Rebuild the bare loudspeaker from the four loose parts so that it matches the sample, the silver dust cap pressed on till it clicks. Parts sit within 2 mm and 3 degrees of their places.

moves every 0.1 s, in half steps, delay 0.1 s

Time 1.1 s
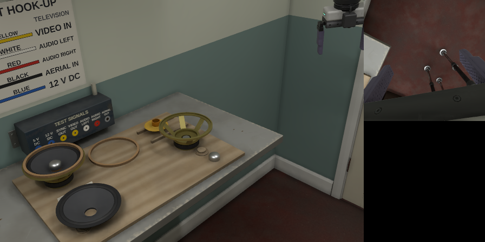C530 R615598511509599509600491496110e690564470

hold
B504500506
B516499520
B529498538
B538498550
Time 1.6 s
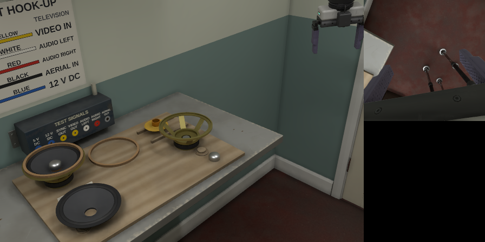C530 R608597513508599510600492499110e686564473

B539498551
B532498541
B518499524
hold
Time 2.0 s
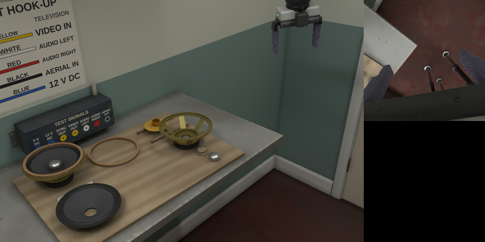C530 R582598520508599510599491512110e664564491

hold
hold
hold
hold
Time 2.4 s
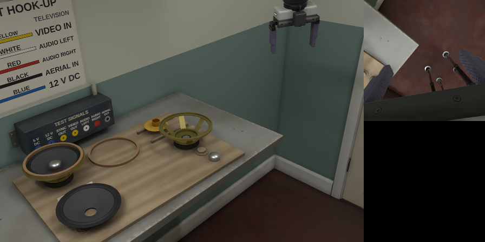C530 R582598519507599511599491513110e662564492

hold
R496500500500500500460
R472510501502496502460
R446520504502490504460
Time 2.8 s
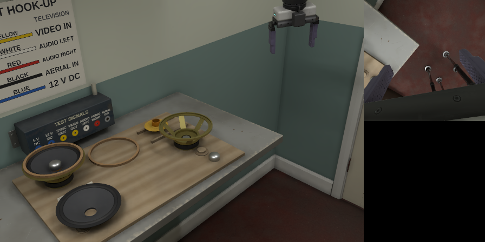C530 R581598519507599511599492513109e662564492

R420530505504484504460
R404536507507480505460
R396538506507478507473
R396538506507478509500
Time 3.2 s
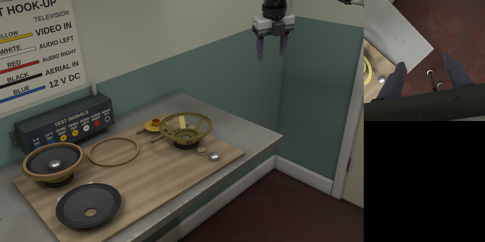C530 R563605520503599515597494525054e652565498

R396538506509476509500
R396538506509476509500
R396538506509476509500
R396540508509474509500
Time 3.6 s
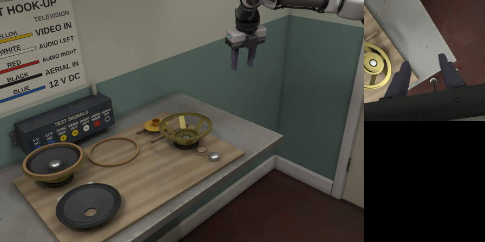C530 R541612521494598520592497540046e637568505

R396540508509474509500
R396540506507474509500
R396540506509474509500
R396540506509474509500
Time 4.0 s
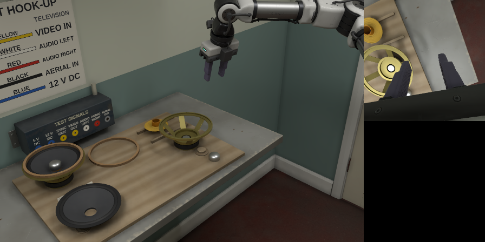C530 R522620522486596522584500555046e621573509

R396540506509474509500
R396542506509476509500
R398544506507476509500
R400544505507476507500
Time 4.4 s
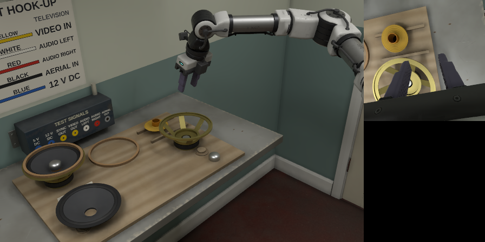C530 R498630523475594525571500570046e605580510

R406544505507480507500
R416546504507482507500
R438542505505486506500
R462538504504492504500
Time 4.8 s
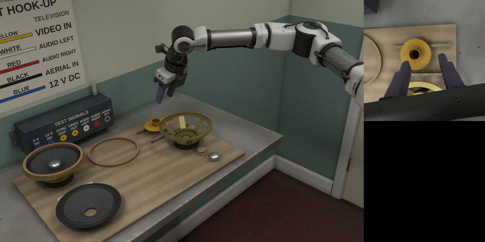C530 R481638524468592524561500579046e590587509

R482522502502496504500
hold
hold
hold
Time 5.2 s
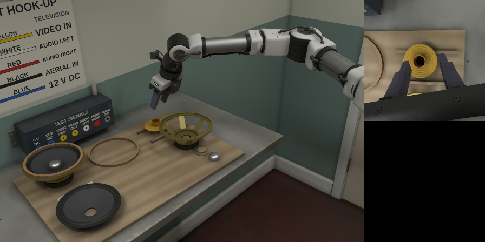C530 R476643524466591524558500582046e587591508

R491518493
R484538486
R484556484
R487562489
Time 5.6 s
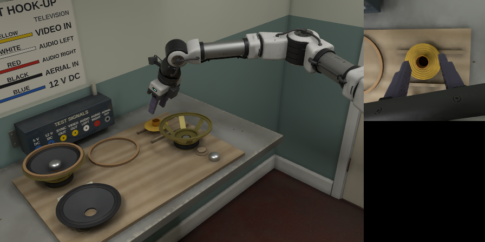C530 R474648522465591524558500581046e585592508

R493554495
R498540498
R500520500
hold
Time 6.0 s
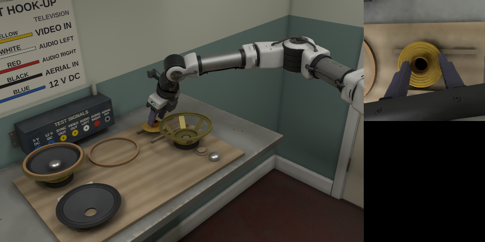C530 R472658521465591524558500581046e583598507

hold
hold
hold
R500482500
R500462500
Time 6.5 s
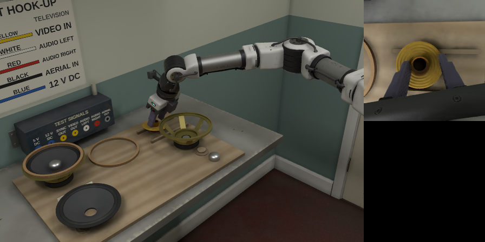C530 R472659521465591524558500582046e583598507

R498446496500498500500
R495446493500496500500
R495460493500494500500
R495478494
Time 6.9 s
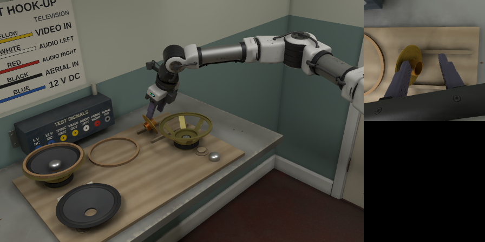C530 R472649521465591524557500582046e583593507

hold
hold
R500500500
hold
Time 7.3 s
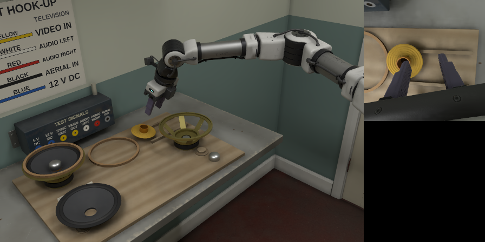C530 R471646520465591523555500583046e583592507

hold
hold
hold
hold
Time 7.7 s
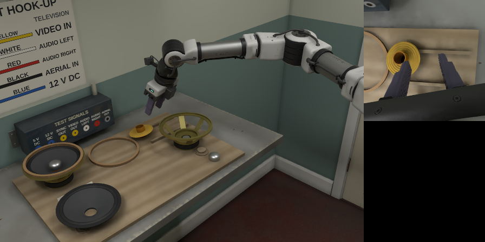C530 R471646520465591523555500583046e583592507

hold
hold
hold
hold
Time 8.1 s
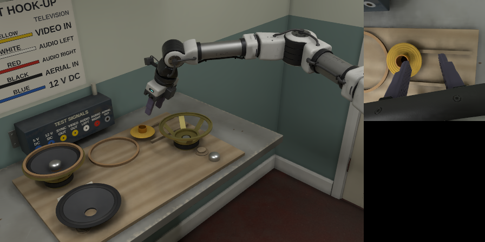C530 R471646520465591523555500583046e583592507

hold
R489486491498498498500
R474474481496494498500
R458482469494492497500
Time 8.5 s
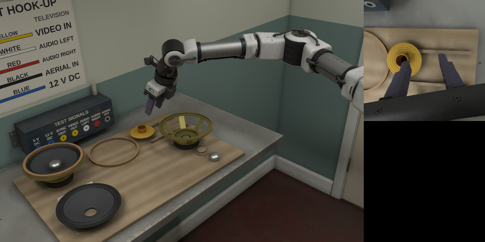C530 R471645520465591523555500583046e582592506

R452500463494492497500
R460518470494492497500
R476526483496494498500
R491518495
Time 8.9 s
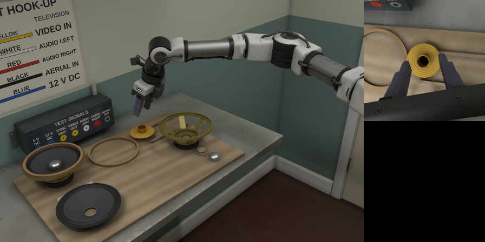C530 R462645513466593516550503587046e573593502

R498506498500500500500
hold
hold
R502516498504500502500
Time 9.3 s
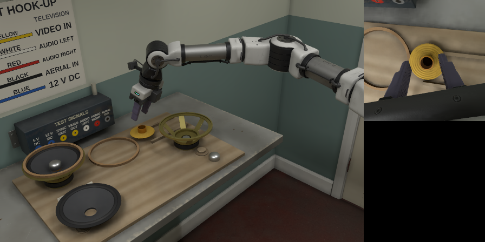C530 R461647512466593515549504587046e572594501

R503532494509500505500
R503544494509500505500
R502546498506500503500
R500540500504500502500
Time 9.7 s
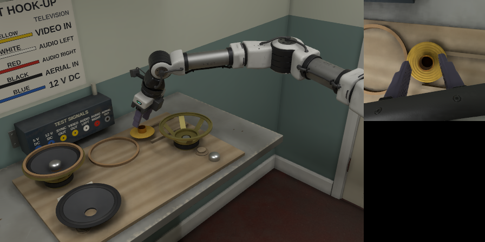C530 R461654511464591520549501587046e573596502

R500530500
R500516500
R502506500
hold
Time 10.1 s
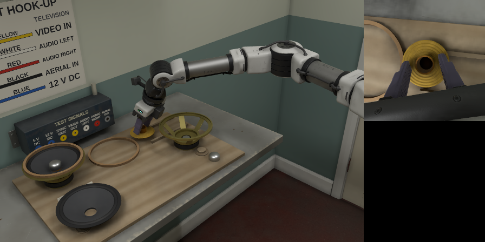C530 R461659511463591521549500587046e573599503

R500500500
R500500500500500500478
R500500500
hold
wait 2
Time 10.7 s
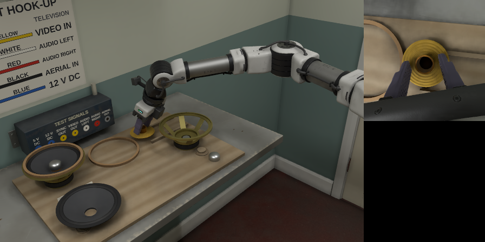C530 R461659511463591521549500587045e574599503

hold
hold
hold
R500474500
R504446498
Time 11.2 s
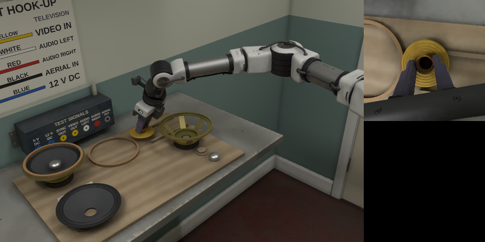C530 R461659511463591521549500587028e574599503

R515422494e517468506
R529416489
R550424480
R569440474
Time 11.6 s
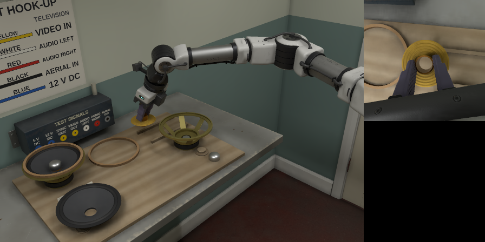C530 R465645510463590521549500587028e577592504

R583462468502500500500
R589484466
R592504463
R590522463
